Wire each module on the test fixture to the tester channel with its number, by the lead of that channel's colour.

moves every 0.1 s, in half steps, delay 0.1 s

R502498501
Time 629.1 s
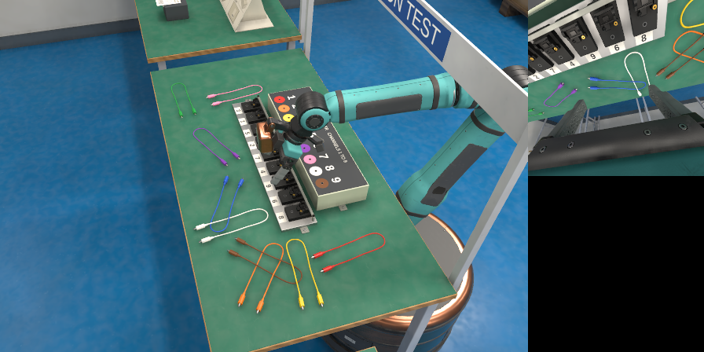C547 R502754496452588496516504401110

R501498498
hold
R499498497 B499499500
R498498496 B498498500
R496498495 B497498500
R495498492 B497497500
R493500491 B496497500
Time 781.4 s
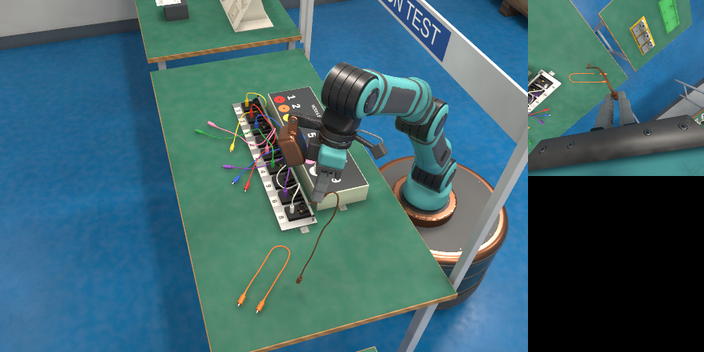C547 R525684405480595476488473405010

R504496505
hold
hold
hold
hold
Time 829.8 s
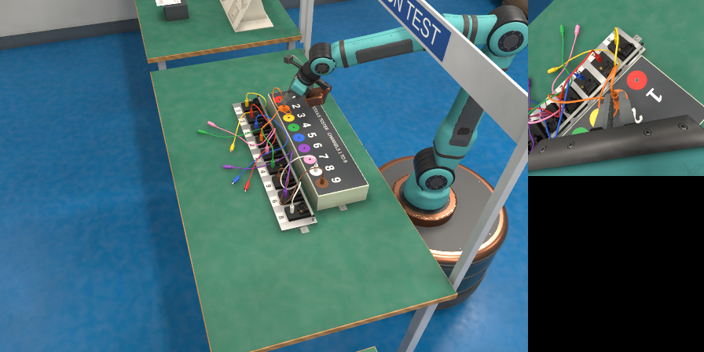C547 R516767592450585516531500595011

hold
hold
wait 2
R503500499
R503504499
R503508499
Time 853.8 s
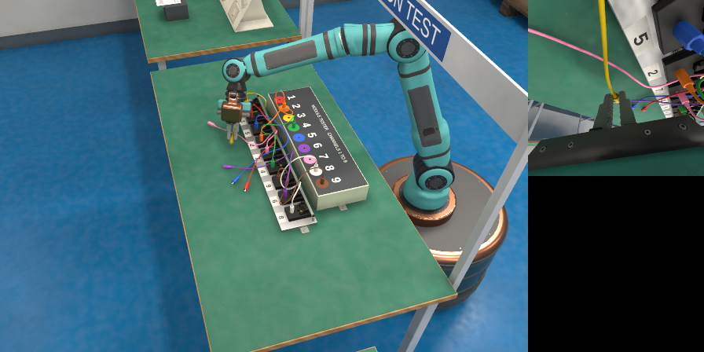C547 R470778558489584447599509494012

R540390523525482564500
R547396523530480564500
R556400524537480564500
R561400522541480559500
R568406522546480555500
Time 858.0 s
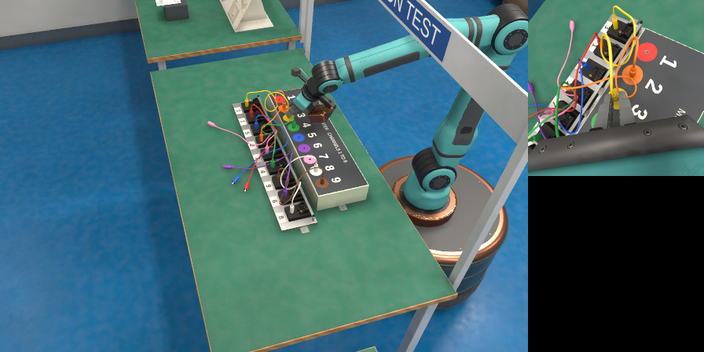C547 R520770579453584527550500587011

hold
hold
R503504499
R503496499
R503494499
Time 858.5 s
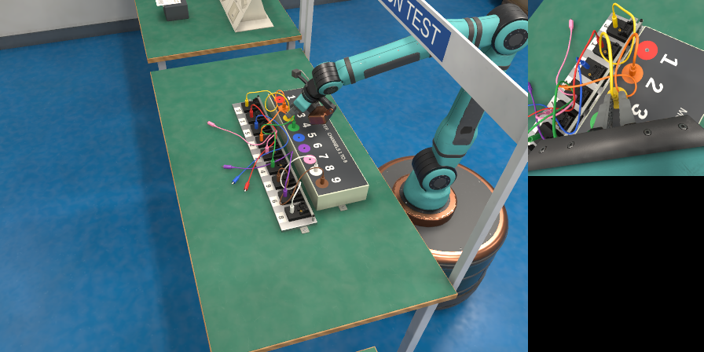C547 R520771579453584527550500587011

hold
hold
hold
R503494499500500500512
hold
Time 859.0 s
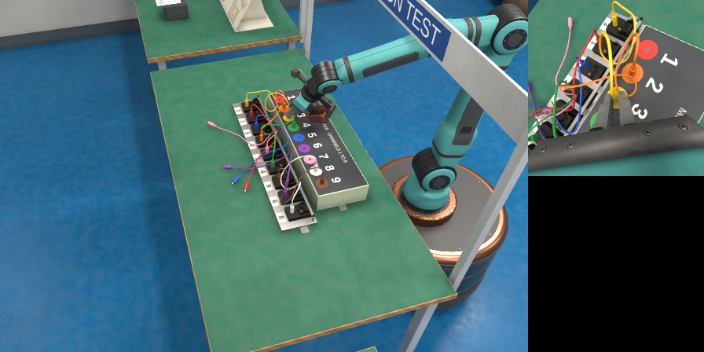C547 R520771579454585526550500587012

hold
hold
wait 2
R509484496
R518466490
R536434479
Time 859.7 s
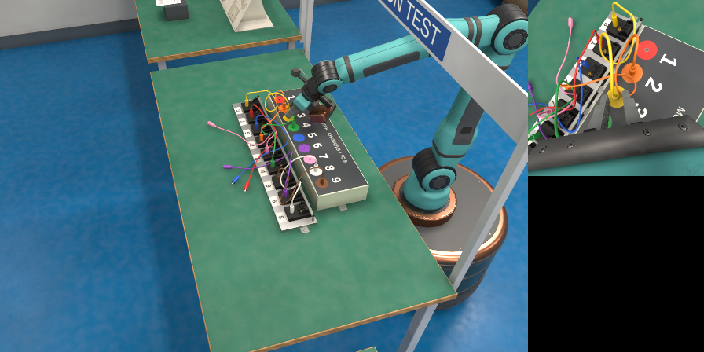C547 R521769579454585527550500587023

R549408473
R548390470498506503500
R536386475497516510500
R505398484493532517500
R477412496489546526500
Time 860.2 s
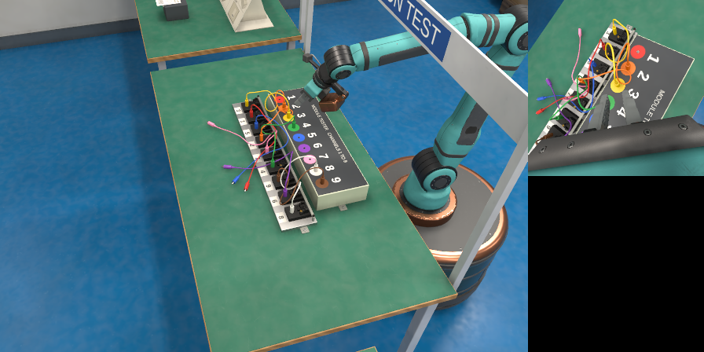C547 R528751573453584528554502584023

R451428504486556531500
R438440510485560537500
R431452515484560539500
R428460515483560544500
R425472516482558545500
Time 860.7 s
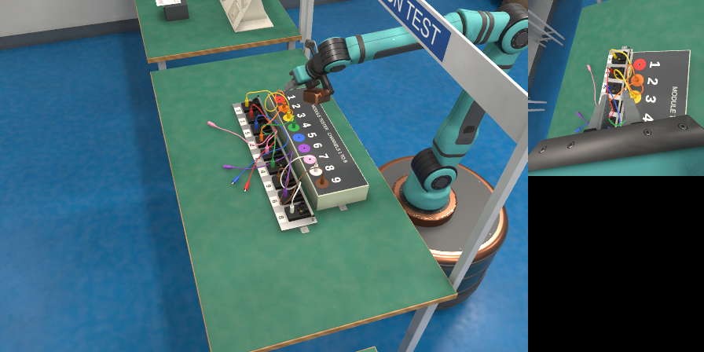C547 R518738575448576539579524557023

R423480517481556547500
R423490517480554549500
R422494519480552549500
R422502519479552551500
R420506518478550552500
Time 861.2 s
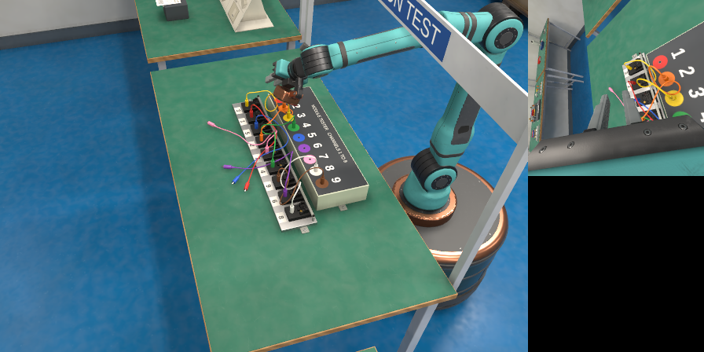C547 R502735578443564551581556520023

R420512518474548552500
R420516518469546552500
R423522517466546550500
R424526515463546548500
R426530514458544543500
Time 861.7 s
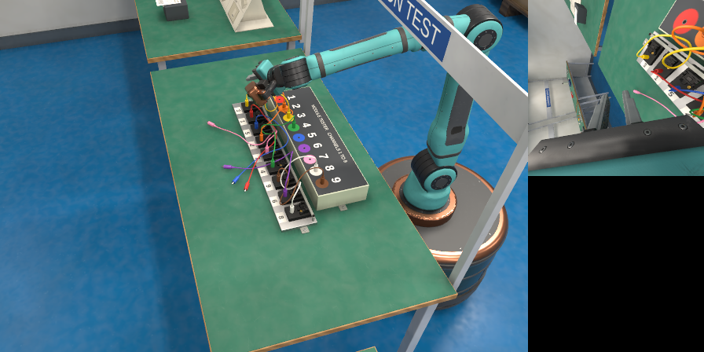C547 R486739582441555559557580482023

R427534513455544541500
R432538513451544536500
R433542511448544532500
R437544512446544528500
R440546511445544526500
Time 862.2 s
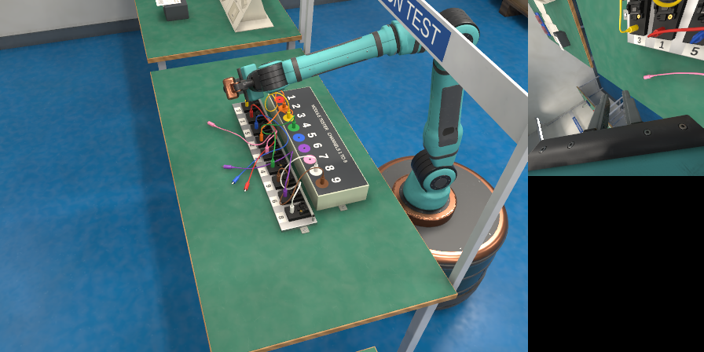C547 R471746584445560558524578442023

R444548509445544523500
R448552509444546520500
R454554507446546517500
R456554507446548517500
R461556507445548514500
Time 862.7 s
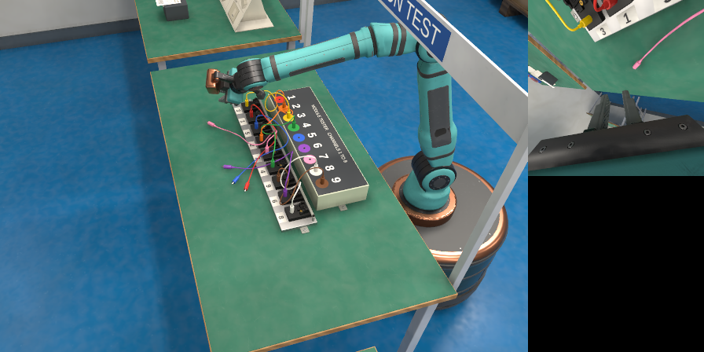C547 R460757586453573549491551414023

R464558506446550512500
R469560505447550508500
R474560505448548506500
R480554502453544505500
R486546504461538503500
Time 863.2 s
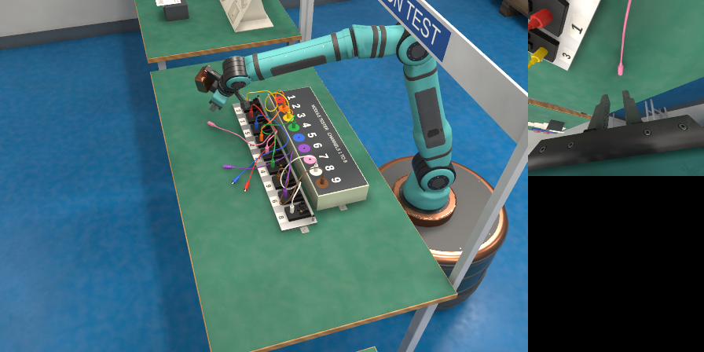C547 R453769587461586534457516411023

R492532502471528502500
R496518500483518501500
R498510499490510501500
R500506500496506500500
hold
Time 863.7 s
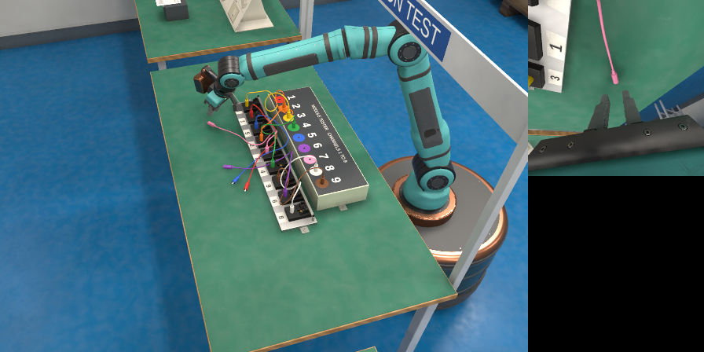C547 R451775588465590525443501418023

R503500499498502499500
hold
hold
hold
R500498500502500504500
R500502500506500510500
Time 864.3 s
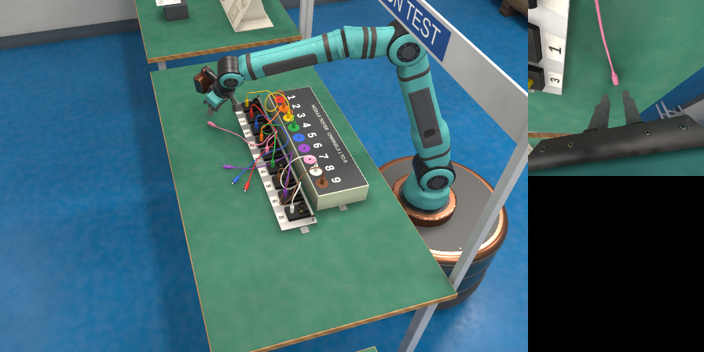C547 R451776588466591525442501419023

R499512502512500519500
R496520502519502527500
R495534504525502533500
R494542503527502537500
R496550500525502533500
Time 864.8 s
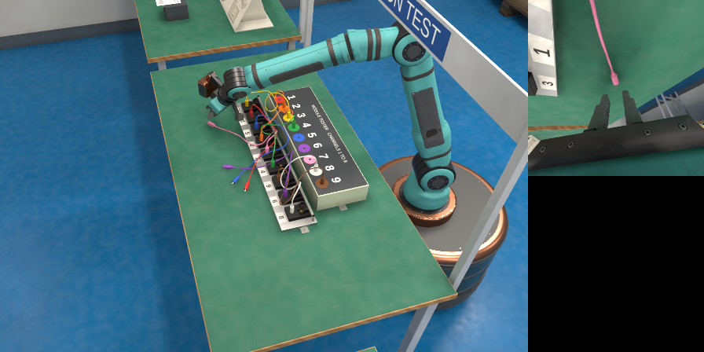C547 R450780589453581535441501419023

R497550498517500526500
R499544497511500516500
R501532498
R503518499502500504500
hold
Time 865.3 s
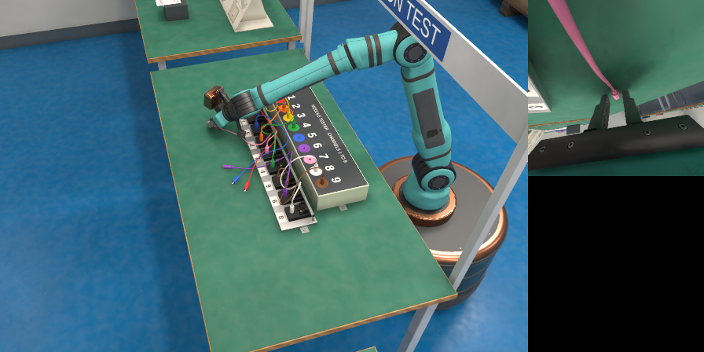C547 R449789589443570543440500420023

hold
hold
R501496498500500500476
hold
hold
hold
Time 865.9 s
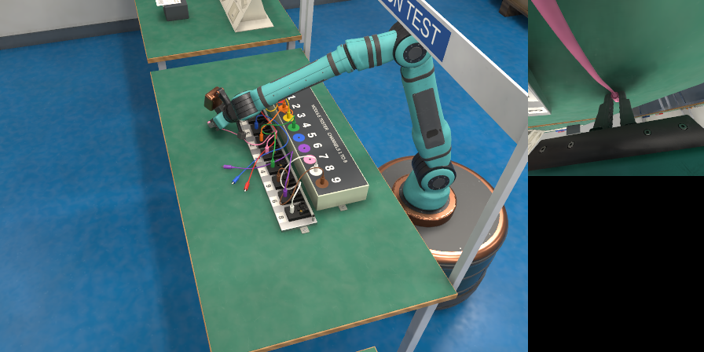C547 R449790589442570543440500420011

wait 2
R503482499
R504462498499502502500
R511424493494504506500
R521392484487510511500
R539370474474518520500
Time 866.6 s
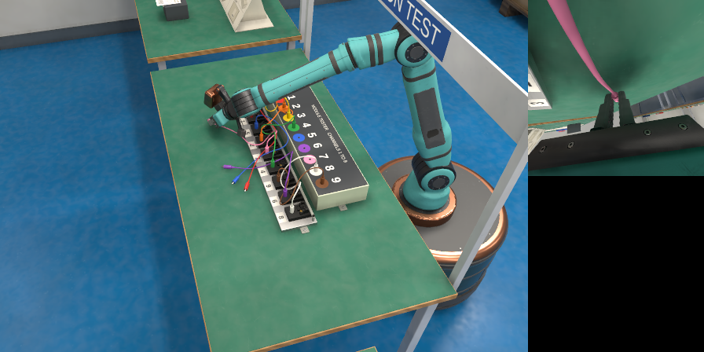C547 R450785588442570543440499420010

R554362460461526526500
R569368450451530531500
R578378444446532533500
R584392441442534531500
R589404436442534528500
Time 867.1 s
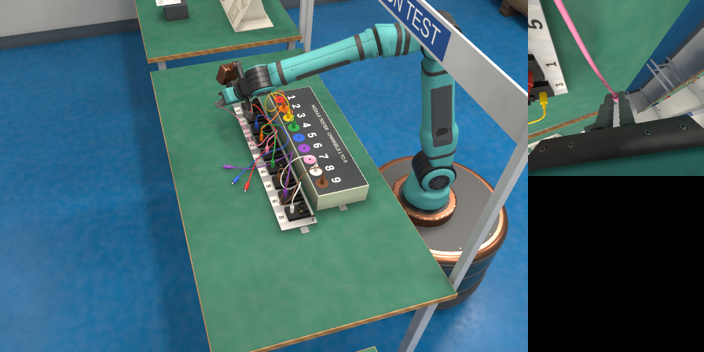C547 R460760581437569535430469435010

R595416433439536524500
R604426431438536522500
R611436426436536518500
R619448421435534512500
R623458417434534505500
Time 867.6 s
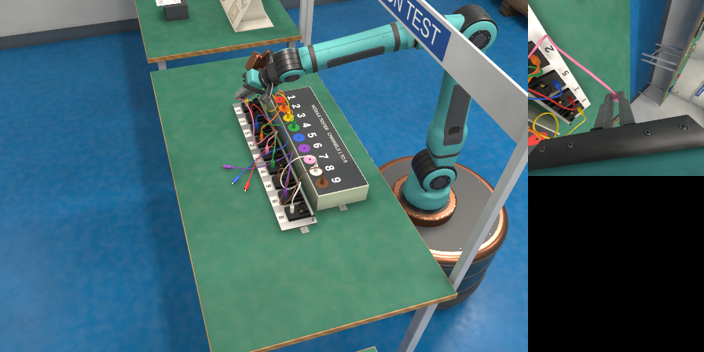C547 R479743567431569523427436474010

R630466414433532500500
R633476414433532495500
R635486413433532491500
R632500415435532485500
R628516418436532478500
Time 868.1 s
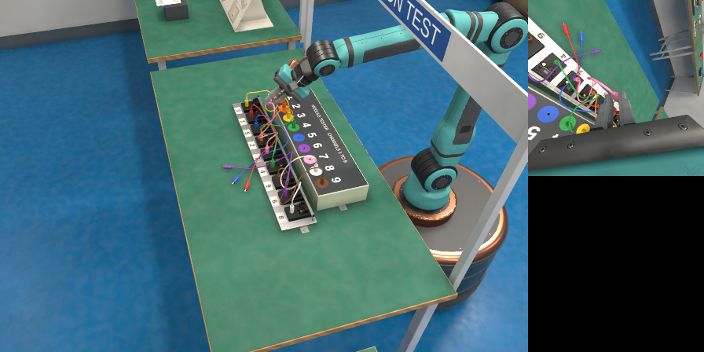C547 R504737550433574506428434522011

R621538425436532474500
R612556432437532469500
R605578441439530466500
R596592452441530465500
R582596463449526468500
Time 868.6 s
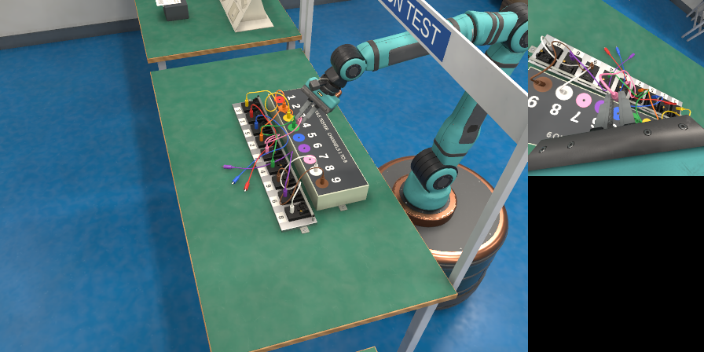C547 R528745536445582485430465562011

R566592474459522471500
R546572485471516478500
R529548494481510484500
R518528497489506491500
R512516500
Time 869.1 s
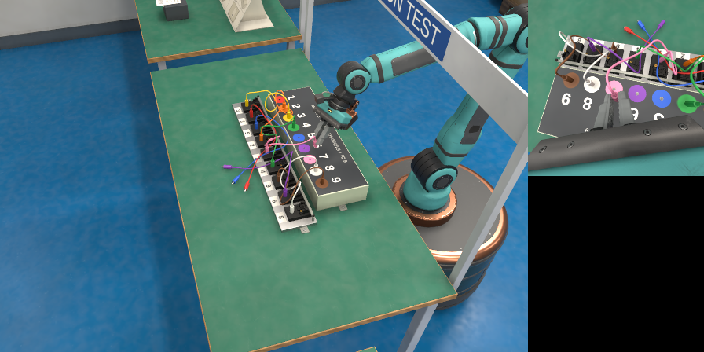C547 R540761530457585469437496578010

R507508500
R504502500498500499500
hold
hold
hold
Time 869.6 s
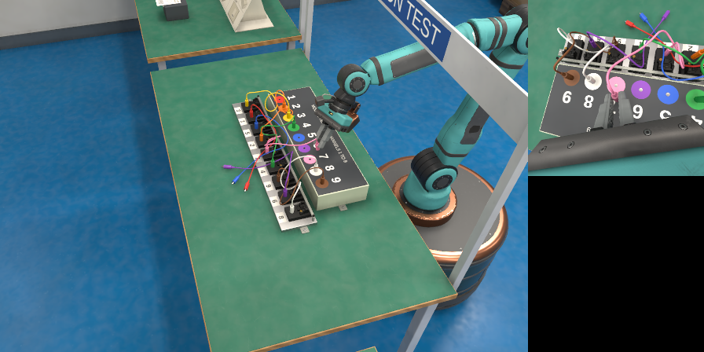C547 R541763530458585467438500578010

R483500485
R467502473
R461508468
R467512473
R480514483
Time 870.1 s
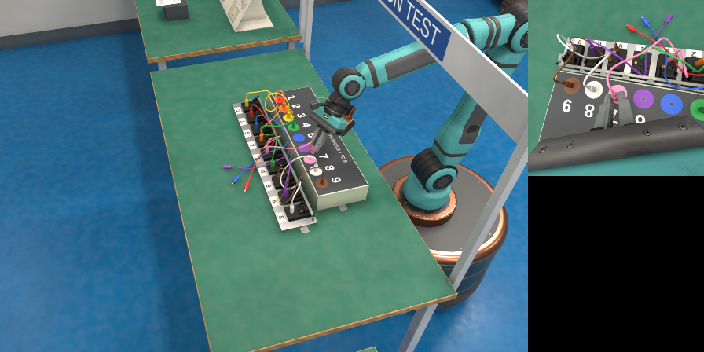C547 R537765526459585467438500578010

R491514492
R498514496
R501512498
R502512501
R503512502
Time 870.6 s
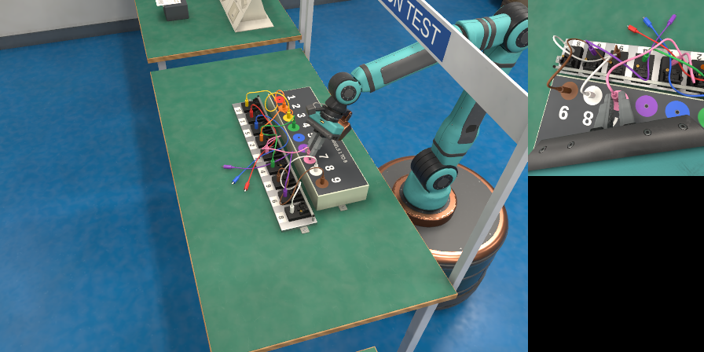C547 R535768525459585467438500578010

R507512504
R512508507
R514510508
R512514507
R507520504
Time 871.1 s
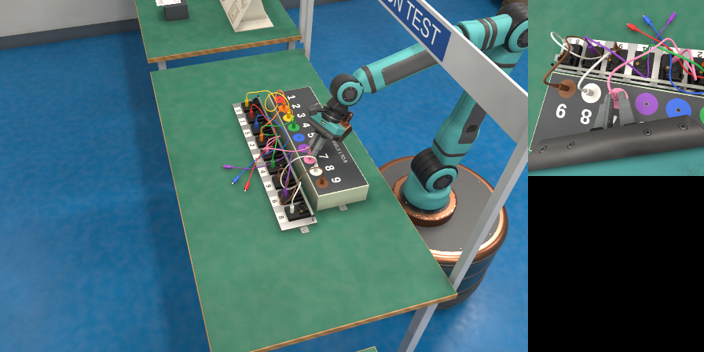C547 R536769526457584467438500578011

R505522503
R503522502
hold
hold
R502504501
R503496499
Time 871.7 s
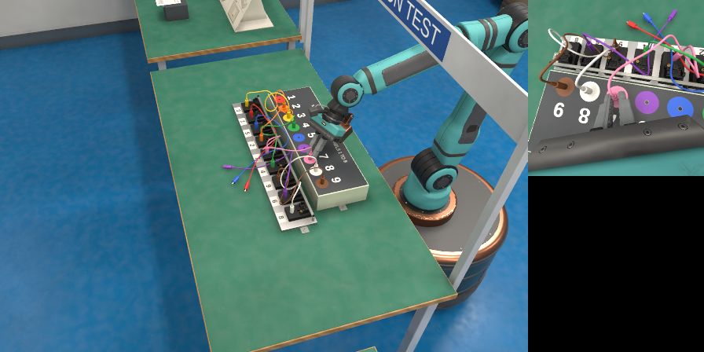C547 R536771526457584466438500578011

R503494499
hold
hold
hold
R502498501
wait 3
R502498501500500500513
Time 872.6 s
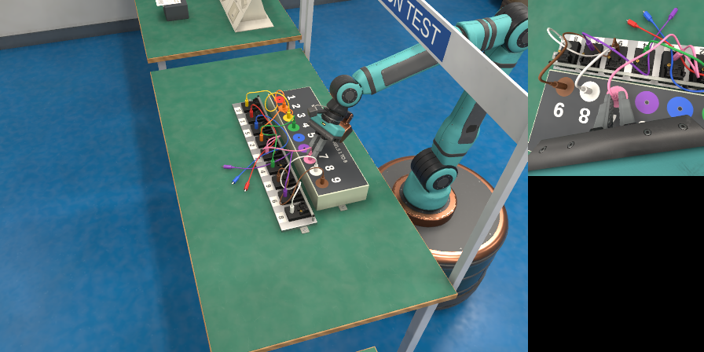C547 R536771526458585467438500578011

hold
hold
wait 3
R510482506
R520460514
R536426526
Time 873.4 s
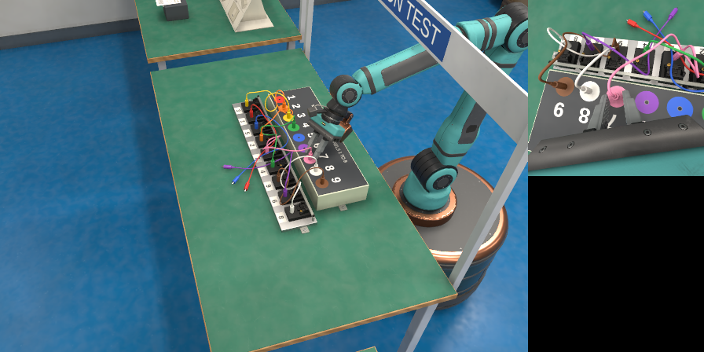C547 R536770526459585467438500578024

R547400535
R543390533501492505500
R529394522506480510500
R501412498510462518500
R474428478512448526500
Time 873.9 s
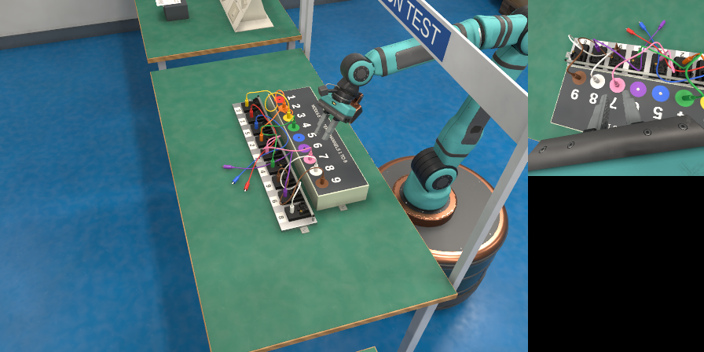C547 R543753532458584466435498576024

R453446458516436532500
R442456449516432535500
R437464446519432539500
R435470445519432542500
R434476447521432543500
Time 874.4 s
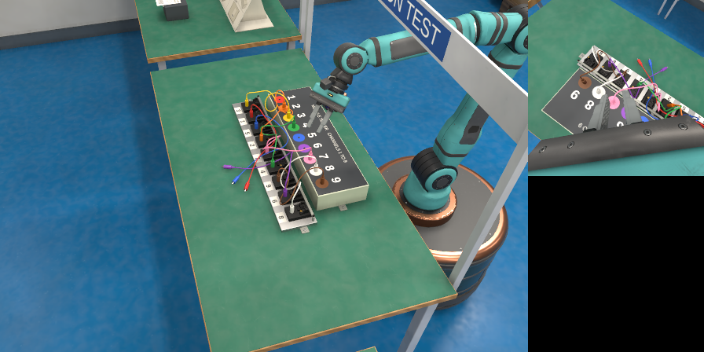C547 R535742524457580457413475542024

R434478447520434544500
R432484446520434544500
R435486445522436545500
R434490447524436547500
R433492449524438549500
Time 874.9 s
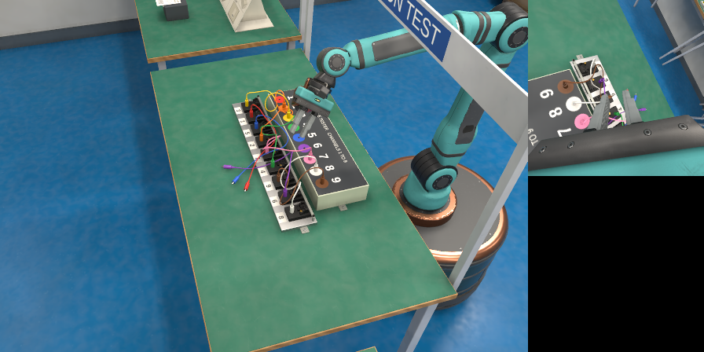C547 R521738514456574448416446495024

R437498453524438549500
R438504459527440549500
R443512466530440548500
R448518474534442545500
R453526481535442544500
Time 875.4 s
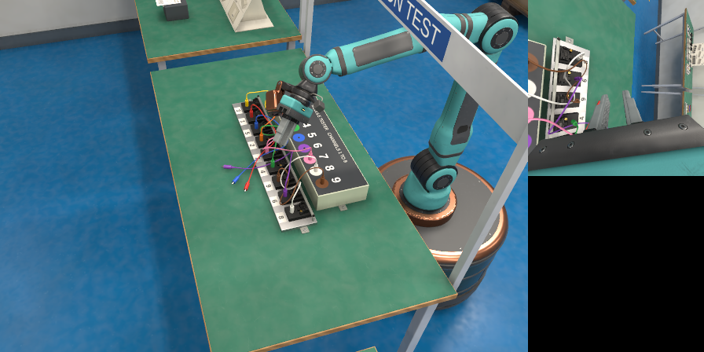C547 R509738505456570443444429457024

R458530489537442543500
R461538495538442541500
R466544503542442539500
R471552510544440535500
R475556515545440534500
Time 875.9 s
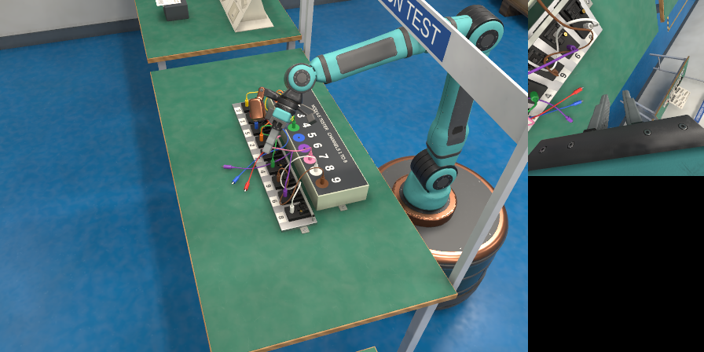C547 R499745502459572444495437423024

R475558518545440529500
R476560521547438526500
R475560522548438521500
R477560523548436517500
R478560522548436512500
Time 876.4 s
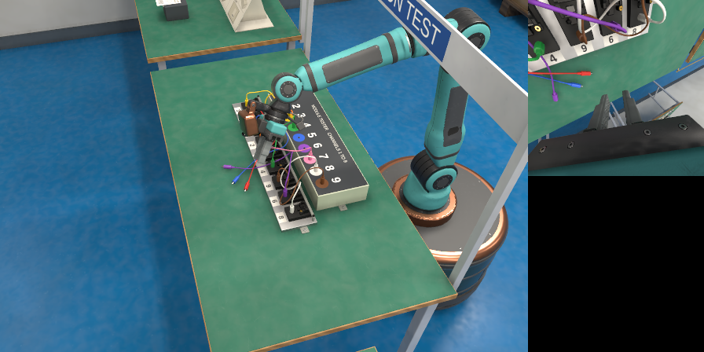C547 R493757505466581453540467415024

R478558522547434507500
R479558520546434501500
R481556521544436496500
R482548519539442493500
R485540517533450492500
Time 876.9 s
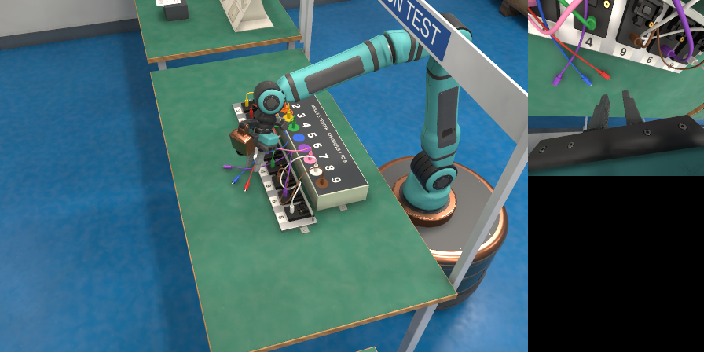C547 R489770509480593469577495436024

R490526513523464493500
R495516509515478495500
R499508506508488498500
R500504504504492498500
R499502502
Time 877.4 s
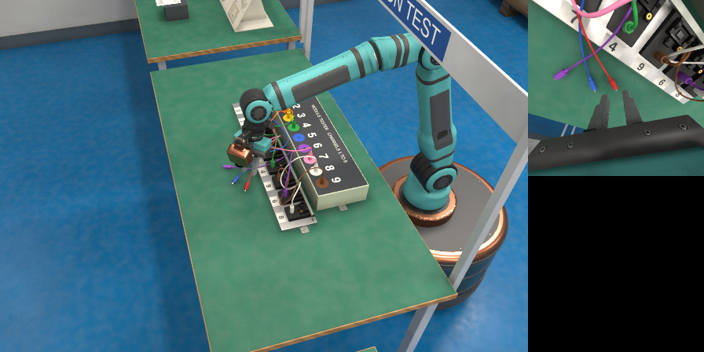C547 R486776512491598480590500456024

hold
hold
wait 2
R502498501497496501500
R500502500492490502500
R498510499482480503500
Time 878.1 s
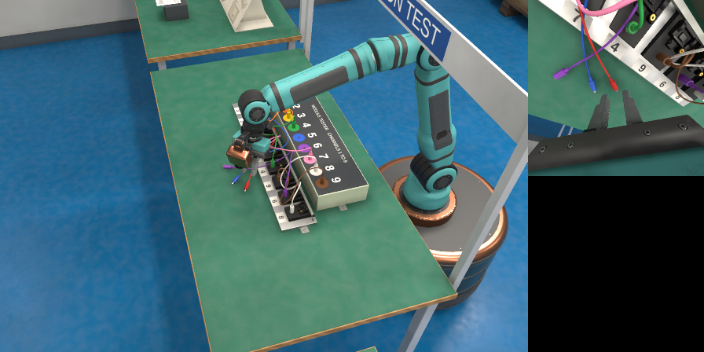C547 R486776512492598481591499459024

R495518497471472506500
R494528494463466508500
R493536496461464512500
R495546497462466513500
R495550497468472511500
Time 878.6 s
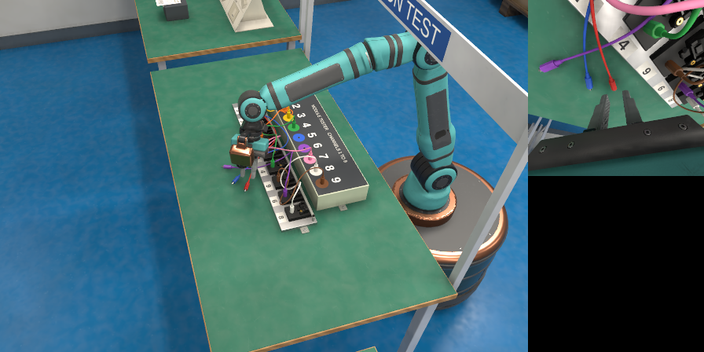C547 R485781511493592461597497477024

R498548499479482508500
R498536499488490505500
R503522499
R503508499497498501476
hold
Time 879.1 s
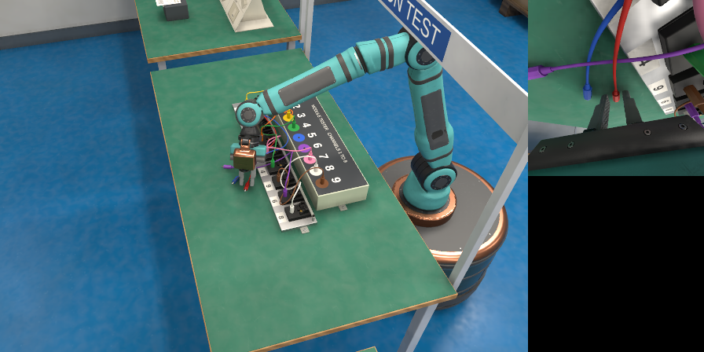C547 R484789510495585448599500490024

R502498501500500500500
hold
hold
hold
R502484501
R501464503501500503500
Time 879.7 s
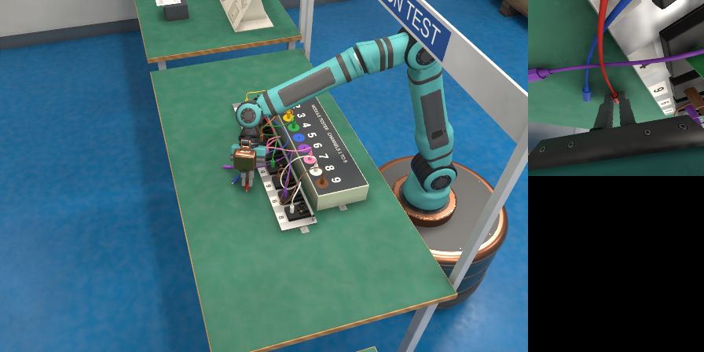C547 R484790511495585447599500490011

R504428509501498510500
R507396520502496520500
R512376539506492536500
R515368558509490552500
R520370572514488562500
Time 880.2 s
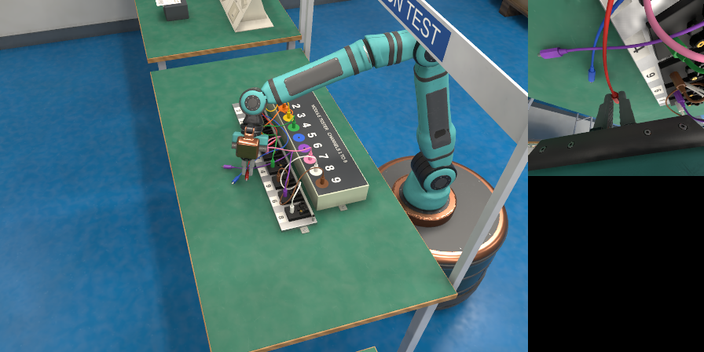C547 R485776513488585448599509492011

R524374582520486565500
R527382588527486565500
R529390592531484565500
R534398604538484562500
R539406614542482555500
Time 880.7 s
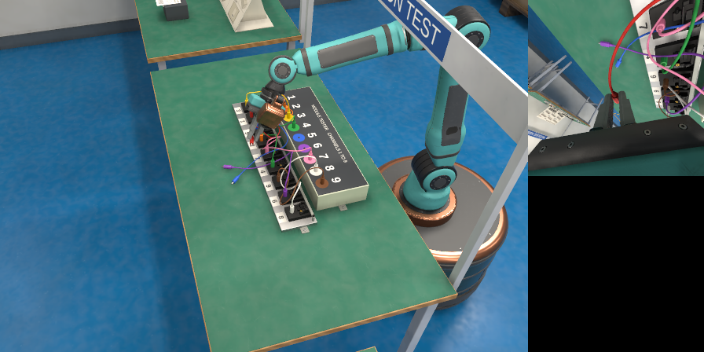C547 R489754527460580455589546504011

R545420629549482547500
R551438642554482539500
R554458653560480528500
R556478656564480517500
R556498656566480506500
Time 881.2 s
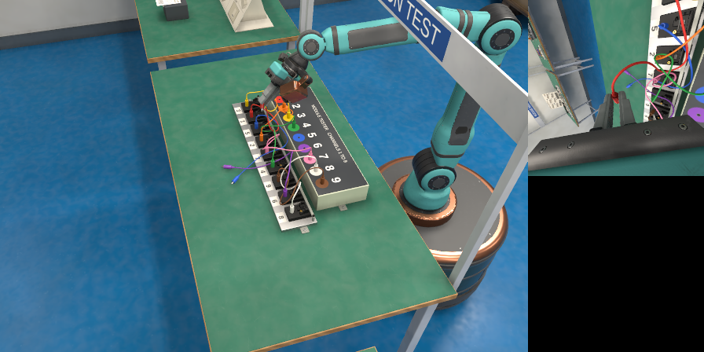C547 R498737555436573474563568536011

R558516653568480496500
R556538645568480487500
R557556636568482480500
R554580620566482474500
R552598605563482472500
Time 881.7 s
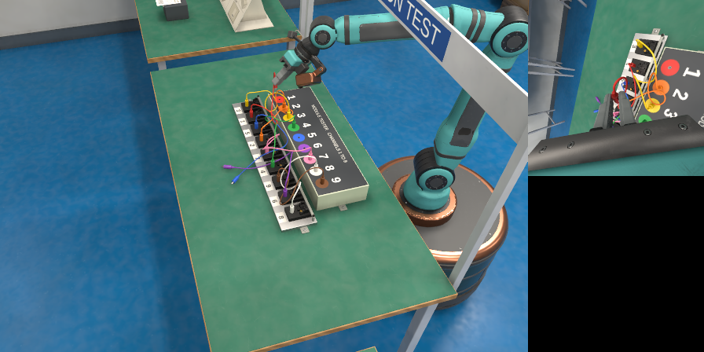C547 R509741584439579499555543572011

R546602583553484473500
R540596561544488477500
R529574538529492482500
R519550523519496488500
R512528512511498493500
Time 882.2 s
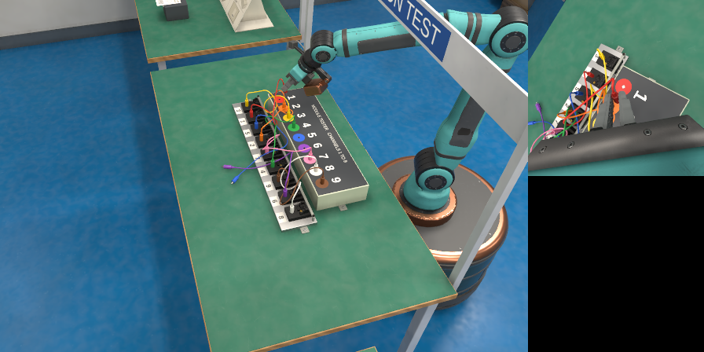C547 R517759600451584522550506586011

R508516507
hold
hold
hold
hold
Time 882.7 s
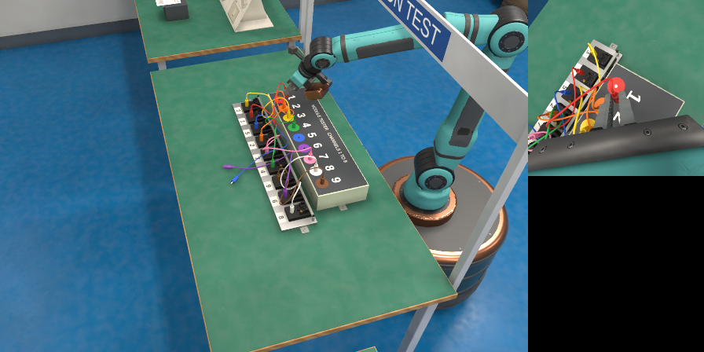C547 R518763602454585526550500587011

hold
R481500512
R461502523
R453508528
R459514522
R476514514
R490514506
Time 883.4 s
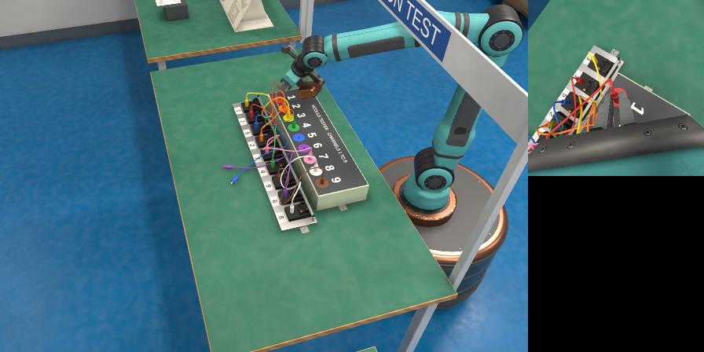C547 R512765606454585526550500587011

R499512502
R502510501
R502512501
R503512499
R506510497
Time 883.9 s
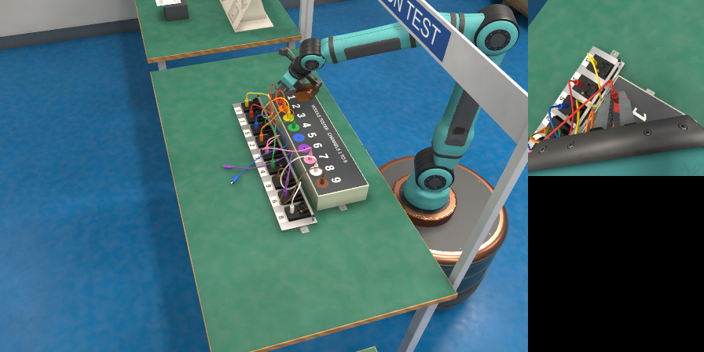C547 R511768607454585526550500587011

R510504494
R516502493
R518502490
R517506491
R511510493
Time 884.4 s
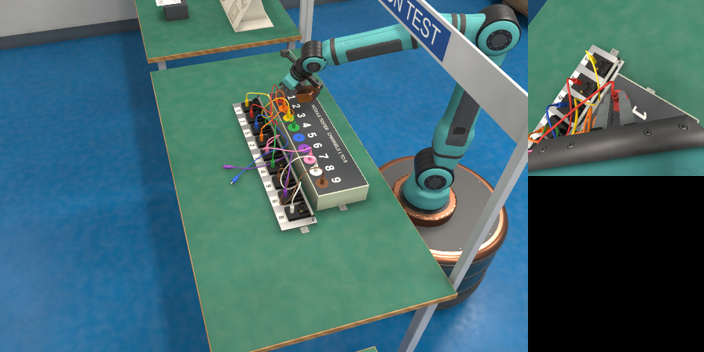C547 R512769606453584527550501587011

R508516495
R504520498
R504520498
hold
hold
